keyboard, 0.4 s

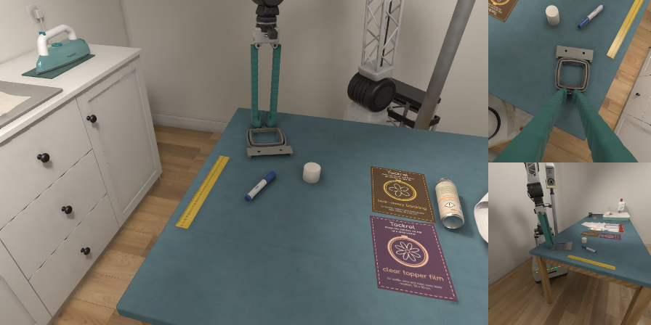R 66 580 1040, 0 99 -13, -100 -1 -8, 19. Camera 613, 0 60 80, 100 1 0

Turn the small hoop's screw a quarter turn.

> r3
